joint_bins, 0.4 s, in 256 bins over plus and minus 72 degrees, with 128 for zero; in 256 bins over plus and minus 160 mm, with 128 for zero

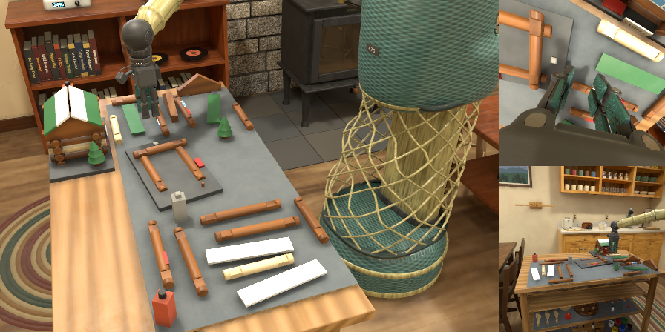R joints 112 22 51 69 121 71 38, 932 -157 114, 0 1 -100, -7 -100 -1, 36. Torso joints 595. Base. Camera 1331 1180 851, -40 -71 -57, -87 49 -1

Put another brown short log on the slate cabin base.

131 144 124 134 124 127 122 81 128 128 128 128
